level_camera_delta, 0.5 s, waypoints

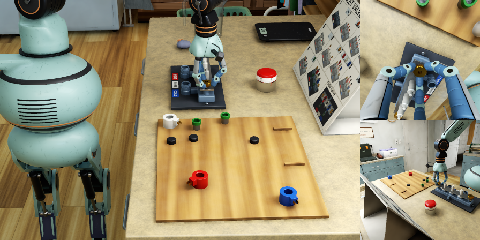R 65 761 1539, 1 100 0, -99 1 13, 23, tips 0 -19 147, 17 8 146, -18 9 145. Base. Camera 1697, -1 50 87, 100 2 0

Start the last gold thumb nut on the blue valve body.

R498500502500449501510t500494500i504502500m496503500 B500500500
